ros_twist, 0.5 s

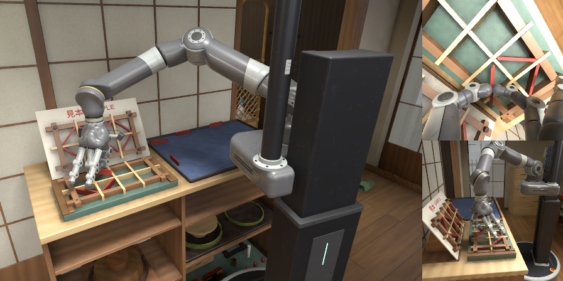R 399 571 872, -3 2 -100, -84 54 3, 0, tips 0 -13 158, 30 125 157, 0 9 161, -30 125 156. Base. Camera -650 575 1432, 84 -36 -41, -38 -93 3

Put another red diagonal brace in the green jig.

twist: {linear: {x: -0.003, y: -0.008, z: -0.012}, angular: {x: 0.06, y: -0.06, z: 0.00}}
gripper: {position: 0.000}
thumb: {thumb_x: 0.000, thumb_y: 0.000, thumb_z: 0.000}
index: {index_x: 0.000, index_y: 0.000, index_z: 0.000}
middle: {middle_x: 0.000, middle_y: 0.000, middle_z: 0.000}
ring: {ring_x: 0.000, ring_y: 0.000, ring_z: 0.000}
cmd_vel: {linear: {x: 0.000, y: 0.000}, angular: {z: 0.000}}
